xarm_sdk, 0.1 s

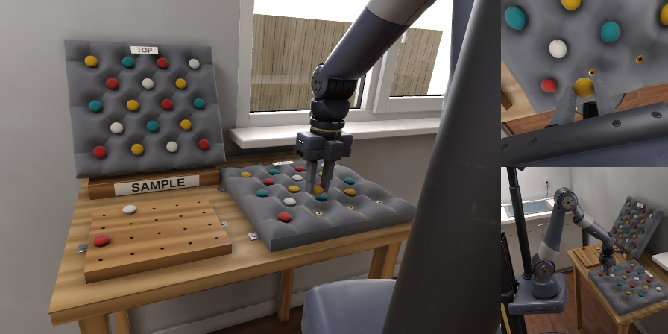R 416 108 77, 0 1 -100, 37 -93 -1, 28. Base. Camera -195 273 359, 93 -2 -37, -1 -100 5
arm.set_servo_cartesian([415.8, 107.6, 76.7, -179.4, -0.5, 21.4])
arm.set_gripper_position(219)
base.move(0.0, 0.0, 0.0)

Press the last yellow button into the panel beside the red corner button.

arm.set_servo_cartesian([417.9, 93.8, 76.1, -179.8, -0.4, 21.5])
arm.set_gripper_position(163)
base.move(0.1, -0.1, 0.0)
